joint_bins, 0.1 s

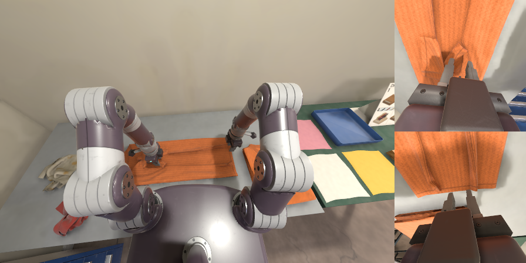R joints 2 22 30 107 -1 21 -98, 394 -201 879, 0 0 -100, 99 11 0, 30. L joints 7 6 40 122 -1 11 -95, 306 217 885, 1 0 -100, -100 -1 -1, 30. Torso joints 702. Base. Head 0 54. Camera 15 0 1568, 58 0 -81, 0 -100 0

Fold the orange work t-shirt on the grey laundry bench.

122 131 126 124 129 131 132 81 128 128 128 128 128 128 128 82 128 126 123 126 128 128
